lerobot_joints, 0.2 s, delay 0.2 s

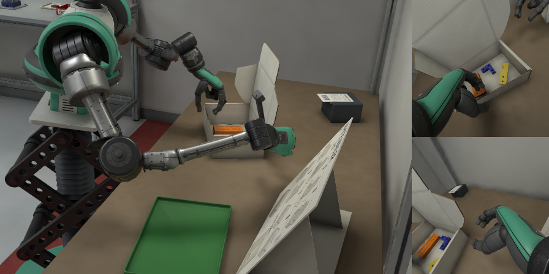R joints 32 40 -15 88 91 -62 14, 566 -187 114, -15 80 -58, 99 16 -2, 35, tips 15 21 124, 24 72 125, 7 72 125, -10 40 66, -22 39 60. L joints 51 34 -56 131 32 -104 75, 397 43 106, -13 -11 -99, -99 -7 13, 35, tips 15 -22 124, 24 -72 126, 6 -72 126, -10 -40 66, -21 -39 60. Torso joints 240. Base. Camera 294 -1463 748, 6 90 -44, 100 -5 4
{"right_j1.pos": 32.4, "right_j2.pos": 40.3, "right_j3.pos": -14.9, "right_j4.pos": 87.5, "right_j5.pos": 90.9, "right_j6.pos": -61.9, "right_j7.pos": 13.7, "right_grip.pos": 37, "right_thumb_x.pos": 15.1, "right_thumb_y.pos": 21.4, "right_thumb_z.pos": 124.5, "right_index_x.pos": 24.3, "right_index_y.pos": 71.5, "right_index_z.pos": 125.4, "right_middle_x.pos": 6.6, "right_middle_y.pos": 72.0, "right_middle_z.pos": 124.9, "right_ring_x.pos": -9.7, "right_ring_y.pos": 40.3, "right_ring_z.pos": 65.9, "right_little_x.pos": -21.6, "right_little_y.pos": 38.9, "right_little_z.pos": 59.9, "left_j1.pos": 50.5, "left_j2.pos": 34.0, "left_j3.pos": -56.2, "left_j4.pos": 131.3, "left_j5.pos": 32.2, "left_j6.pos": -104.3, "left_j7.pos": 75.0, "left_grip.pos": 37, "left_thumb_x.pos": 14.9, "left_thumb_y.pos": -21.9, "left_thumb_z.pos": 124.2, "left_index_x.pos": 23.6, "left_index_y.pos": -71.8, "left_index_z.pos": 125.9, "left_middle_x.pos": 6.3, "left_middle_y.pos": -72.1, "left_middle_z.pos": 125.5, "left_ring_x.pos": -10.3, "left_ring_y.pos": -40.3, "left_ring_z.pos": 66.5, "left_little_x.pos": -21.3, "left_little_y.pos": -39.2, "left_little_z.pos": 59.9, "t1.pos": 240.2, "forward.pos": 0.0, "left.pos": 0.0, "turn_left.pos": 0.0}

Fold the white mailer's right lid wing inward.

{"right_j1.pos": 32.4, "right_j2.pos": 40.3, "right_j3.pos": -14.9, "right_j4.pos": 87.6, "right_j5.pos": 90.8, "right_j6.pos": -61.8, "right_j7.pos": 13.8, "right_grip.pos": 37, "right_thumb_x.pos": 15.2, "right_thumb_y.pos": 21.5, "right_thumb_z.pos": 124.5, "right_index_x.pos": 24.2, "right_index_y.pos": 70.8, "right_index_z.pos": 125.5, "right_middle_x.pos": 6.6, "right_middle_y.pos": 72.0, "right_middle_z.pos": 125.0, "right_ring_x.pos": -9.7, "right_ring_y.pos": 40.3, "right_ring_z.pos": 65.9, "right_little_x.pos": -21.4, "right_little_y.pos": 38.9, "right_little_z.pos": 59.5, "left_j1.pos": 42.6, "left_j2.pos": 43.8, "left_j3.pos": -47.6, "left_j4.pos": 134.8, "left_j5.pos": 38.4, "left_j6.pos": -94.0, "left_j7.pos": 74.3, "left_grip.pos": 37, "left_thumb_x.pos": 15.0, "left_thumb_y.pos": -21.9, "left_thumb_z.pos": 124.3, "left_index_x.pos": 23.6, "left_index_y.pos": -71.8, "left_index_z.pos": 125.9, "left_middle_x.pos": 7.1, "left_middle_y.pos": -72.0, "left_middle_z.pos": 125.1, "left_ring_x.pos": -10.4, "left_ring_y.pos": -40.5, "left_ring_z.pos": 66.3, "left_little_x.pos": -20.6, "left_little_y.pos": -39.2, "left_little_z.pos": 59.1, "t1.pos": 240.2, "forward.pos": 0.0, "left.pos": 0.0, "turn_left.pos": 0.0}
